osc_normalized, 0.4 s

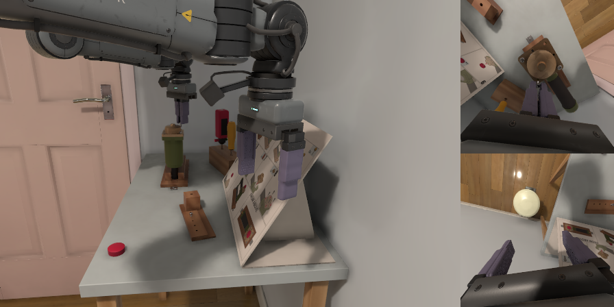R 253 -240 239, 0 0 -100, 0 100 0, 94. L 353 355 212, 0 1 -100, -37 93 0, 8. Base. Camera -11 -576 414, 49 82 -31, 86 -51 2

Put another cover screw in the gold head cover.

[0.000, 0.000, 0.000, 0.000, 0.000, 0.000, -1.00, 0.003, 0.000, -0.033, 0.000, 0.000, 0.000, 1.00, 0.000, 0.000, 0.000]
